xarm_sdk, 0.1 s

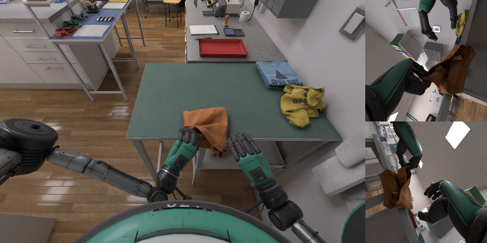R 323 -186 960, 94 5 -33, 23 62 75, 50, tips 15 14 124, 21 79 125, 4 80 125, -12 79 122, -27 81 110. L 360 -21 957, 94 -6 -33, -20 68 -71, 0, tips 16 -43 122, 21 -59 126, 4 -56 124, -12 -52 121, -28 -54 109. Base. Head 0 52. Camera 86 0 1416, 60 0 -80, 0 -100 0
right.set_servo_cartesian([322.6, -186.0, 960.4, 113.6, 35.1, 107.0])
right.set_gripper_position(445)
right.move_thumb(14.8, 14.2, 124.3)
right.move_index(20.7, 79.1, 125.2)
right.move_middle(4.4, 79.7, 125.5)
right.move_ring(-12.5, 79.5, 121.6)
right.move_little(-27.2, 81.4, 109.6)
left.set_servo_cartesian([360.1, -20.6, 957.4, -114.9, 38.9, -109.7])
left.set_gripper_position(1)
left.move_thumb(16.2, -42.5, 121.9)
left.move_index(21.0, -59.1, 126.1)
left.move_middle(4.2, -56.2, 124.4)
left.move_ring(-12.3, -51.7, 121.5)
left.move_little(-28.1, -54.3, 109.4)
base.move(0.0, 0.0, 0.0)
head.move(0.0, 52.0)

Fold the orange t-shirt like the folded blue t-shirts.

right.set_servo_cartesian([322.4, -185.9, 960.4, 113.6, 35.1, 107.0])
right.set_gripper_position(442)
right.move_thumb(14.9, 14.2, 124.3)
right.move_index(20.7, 79.4, 125.2)
right.move_middle(4.4, 79.8, 125.5)
right.move_ring(-12.4, 79.3, 121.6)
right.move_little(-27.2, 81.6, 109.6)
left.set_servo_cartesian([350.9, -17.3, 957.7, -114.9, 38.9, -109.8])
left.set_gripper_position(95)
left.move_thumb(15.2, -31.5, 123.9)
left.move_index(21.2, -62.2, 125.1)
left.move_middle(4.1, -62.4, 125.4)
left.move_ring(-12.3, -58.6, 121.5)
left.move_little(-27.1, -63.1, 109.3)
base.move(0.1, 0.0, 0.0)
